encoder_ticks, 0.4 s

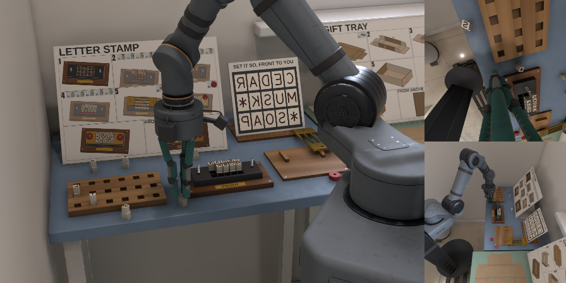R joints 47 -48 34 114 -9 37 -77, 513 -106 38, 0 0 -100, 93 -36 0, 14. Torso joints 697. Base. Camera -56 813 658, 43 -80 -43, -89 -46 -2
2578,1504,2437,3342,1943,2468,1171,14,697,0,0,2048

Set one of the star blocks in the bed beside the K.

2574,1509,2411,3341,1934,2500,1167,0,697,0,0,2048
